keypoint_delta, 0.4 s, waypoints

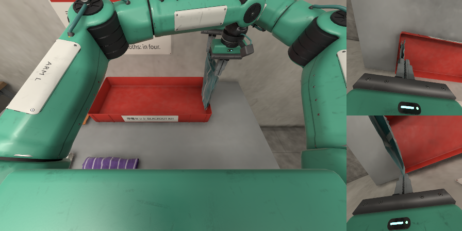R 186 299 631, 0 100 -1, -98 0 21, 3. L 189 297 429, 0 100 7, -100 -1 1, 3. Base. Head 0 55. Camera 627, 0 82 57, 100 0 0

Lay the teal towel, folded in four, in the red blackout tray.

R431587499504500499495500501 L430587500496499501505499501 B500500500
